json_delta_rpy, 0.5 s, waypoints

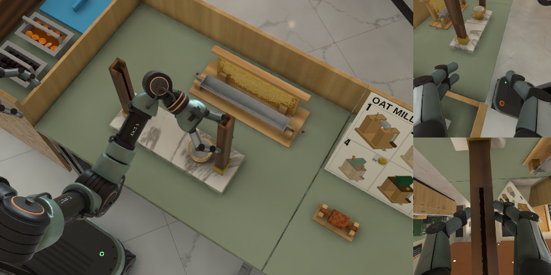R 538 -406 213, 0 -83 -56, 100 0 0, 34, tips 0 -25 145, 12 26 146, -12 26 146. L 363 139 196, 24 -75 -62, -96 -27 -4, 86, tips 0 52 145, 12 -51 147, -12 -50 147. Base. Camera 102 -633 1365, 34 21 -92, 54 -84 0

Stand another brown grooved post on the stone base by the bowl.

{"right": {"position": {"x": -0.4, "y": 0.4, "z": -20.9}, "grip": 0.15, "thumb": {"thumb_x": 0.0, "thumb_y": 25.1, "thumb_z": -10.0}, "index": {"index_x": 0.0, "index_y": -20.5, "index_z": -6.9}, "middle": {"middle_x": 0.0, "middle_y": -19.4, "middle_z": -6.0}}, "left": {"position": {"x": -0.1, "y": 0.1, "z": 0.0}, "thumb": {"thumb_x": 0.0, "thumb_y": -0.2, "thumb_z": 0.0}, "index": {"index_x": 0.0, "index_y": -0.3, "index_z": 0.0}, "middle": {"middle_x": 0.0, "middle_y": -0.3, "middle_z": 0.0}}, "base": {"forward": 0.1, "left": -0.2, "turn_left": 0.0}}
